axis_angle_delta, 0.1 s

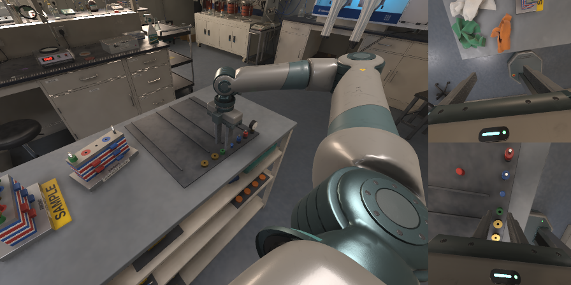R 488 -458 63, 0 0 -100, -100 0 0, 40. L 385 377 381, -1 0 -100, 0 -100 0, 128. Base. Head -43 42. Camera 115 -58 569, 54 -51 -68, -69 -73 0

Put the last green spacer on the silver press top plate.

right position: 0.0 0.0 -0.3; rotation: -0.99 0.10 -0.03 0.1
left position: 0.0 0.0 0.0; rotation: -0.98 0.18 0.03 0.1
base: 0.0 0.0 0.0
head: 0.1 0.0
